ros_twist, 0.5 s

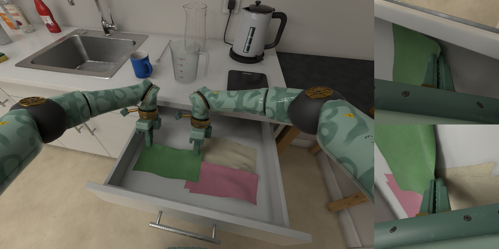R 472 -35 797, -34 7 -94, 92 -19 -35, 2. L 510 153 797, -36 8 -93, 91 -19 -37, 2. Base. Head 0 50. Camera 157 0 1334, 64 0 -77, 0 -100 0

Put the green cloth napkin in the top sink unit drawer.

right_twist: {linear: {x: 0.001, y: 0.001, z: 0.005}, angular: {x: 0.00, y: 0.00, z: 0.00}}
right_gripper: {position: 0.021}
left_twist: {linear: {x: 0.002, y: 0.000, z: 0.007}, angular: {x: 0.00, y: 0.00, z: 0.00}}
left_gripper: {position: 0.021}
cmd_vel: {linear: {x: 0.000, y: 0.000}, angular: {z: 0.000}}
head: {pan: 0.00, tilt: 0.00}
